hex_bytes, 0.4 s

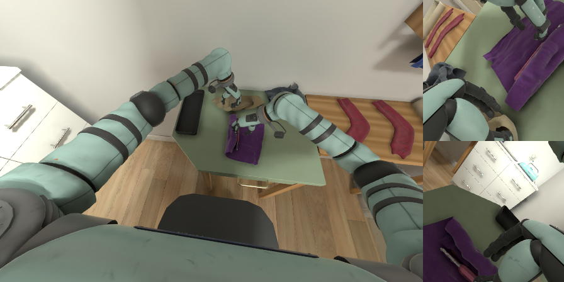R 112 505 305, -8 100 2, -98 -9 15, 28, tips 11 14 104, 17 53 107, 4 56 105. L 67 493 452, -24 96 11, -95 -26 16, 30, tips 13 -18 104, 18 -60 105, 4 -61 105. Base. Camera 1333, -2 88 47, 100 2 0

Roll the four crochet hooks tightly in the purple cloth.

97C6A57C26CD80285AA1280080080080D8267FF800800800800800800800800800A0E800800800800800800800800800800800800
